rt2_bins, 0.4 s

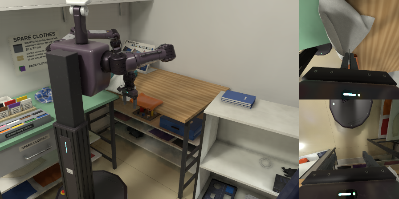R 321 -144 870, 0 0 -100, 27 96 0, 85. L 625 101 1006, -2 -26 -97, 85 -51 12, 4. Base. Camera -1026 -919 1661, 82 38 -43, 43 -90 2

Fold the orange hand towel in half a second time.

0 133 128 126 142 116 114 65 128 128 128 128 128 128 250 128 128 128
